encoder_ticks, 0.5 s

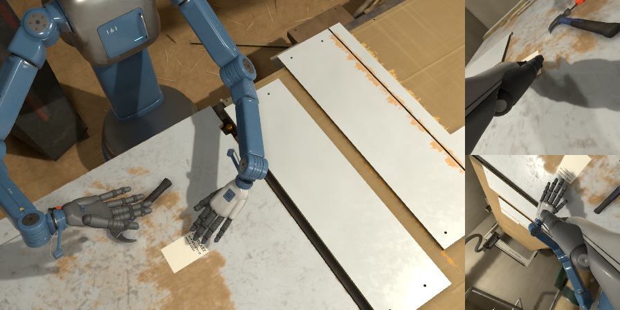R joints 63 55 -47 78 -38 76 -74, 804 -283 454, 4 91 42, 8 41 -91, 40, tips 79 147 105, 37 200 143, 6 218 145, -25 206 138, -56 171 126. L joints 52 10 -41 60 69 -75 -54, 852 -9 9, -1 -4 -100, -18 98 -4, 43, tips 78 -147 105, 38 -205 137, 6 -218 145, -25 -205 139, -56 -171 126. Torso joints 380. Camera 1475 -268 1768, -41 21 -89, 53 85 -5
2760,2672,1517,2931,1619,2908,1209,40,79,147,105,37,200,143,6,218,145,-25,206,138,-56,171,126,2644,2164,1585,2727,2831,1199,1439,43,78,-147,105,38,-205,137,6,-218,145,-25,-205,139,-56,-171,126,380

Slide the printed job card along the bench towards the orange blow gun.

2760,2672,1517,2933,1619,2907,1210,40,79,147,106,38,203,137,6,218,145,-25,205,138,-56,174,121,2653,2102,1573,2647,2810,1248,1415,43,78,-147,105,38,-207,133,6,-218,144,-25,-205,139,-57,-174,121,380
